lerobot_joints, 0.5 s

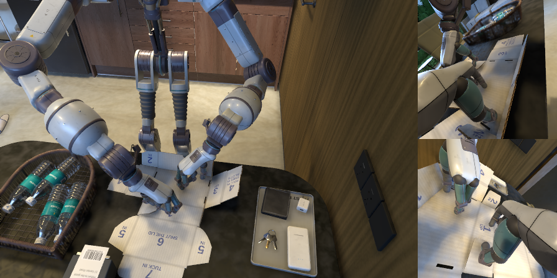R joints 84 16 -104 71 91 -30 -21, 710 133 23, 0 0 -100, 31 95 0, 31, tips 24 23 136, 24 94 137, 8 54 93. L joints 22 37 -20 103 57 -65 -32, 585 226 22, -1 0 -100, -60 80 0, 46, tips 21 -12 154, 22 -102 154, 8 -54 91. Torso joints 537. Base. Camera 1261 335 910, -72 -5 -70, -7 100 0
{"right_j1.pos": 84.1, "right_j2.pos": 16.4, "right_j3.pos": -104.3, "right_j4.pos": 71.5, "right_j5.pos": 91.1, "right_j6.pos": -30.0, "right_j7.pos": -21.3, "right_grip.pos": 26, "right_thumb_x.pos": 24.0, "right_thumb_y.pos": 23.2, "right_thumb_z.pos": 136.1, "right_index_x.pos": 23.9, "right_index_y.pos": 94.0, "right_index_z.pos": 137.2, "right_middle_x.pos": 8.5, "right_middle_y.pos": 54.4, "right_middle_z.pos": 92.8, "left_j1.pos": 22.5, "left_j2.pos": 36.7, "left_j3.pos": -19.6, "left_j4.pos": 102.9, "left_j5.pos": 57.2, "left_j6.pos": -65.4, "left_j7.pos": -32.4, "left_grip.pos": 38, "left_thumb_x.pos": 21.2, "left_thumb_y.pos": -11.9, "left_thumb_z.pos": 153.5, "left_index_x.pos": 21.6, "left_index_y.pos": -101.8, "left_index_z.pos": 153.9, "left_middle_x.pos": 8.3, "left_middle_y.pos": -54.2, "left_middle_z.pos": 90.7, "t1.pos": 537.0, "forward.pos": 0.0, "left.pos": 0.0, "turn_left.pos": 0.0}

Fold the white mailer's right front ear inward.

{"right_j1.pos": 89.4, "right_j2.pos": 28.6, "right_j3.pos": -107.7, "right_j4.pos": 93.3, "right_j5.pos": 63.0, "right_j6.pos": -29.3, "right_j7.pos": 16.6, "right_grip.pos": 25, "right_thumb_x.pos": 24.1, "right_thumb_y.pos": 24.1, "right_thumb_z.pos": 133.1, "right_index_x.pos": 23.9, "right_index_y.pos": 92.0, "right_index_z.pos": 135.2, "right_middle_x.pos": 8.5, "right_middle_y.pos": 54.4, "right_middle_z.pos": 92.8, "left_j1.pos": 22.1, "left_j2.pos": 36.3, "left_j3.pos": -19.8, "left_j4.pos": 101.6, "left_j5.pos": 57.1, "left_j6.pos": -64.2, "left_j7.pos": -33.7, "left_grip.pos": 40, "left_thumb_x.pos": 20.8, "left_thumb_y.pos": -11.7, "left_thumb_z.pos": 153.8, "left_index_x.pos": 21.3, "left_index_y.pos": -104.5, "left_index_z.pos": 154.3, "left_middle_x.pos": 8.3, "left_middle_y.pos": -54.2, "left_middle_z.pos": 90.8, "t1.pos": 535.7, "forward.pos": 0.1, "left.pos": -0.1, "turn_left.pos": 0.0}
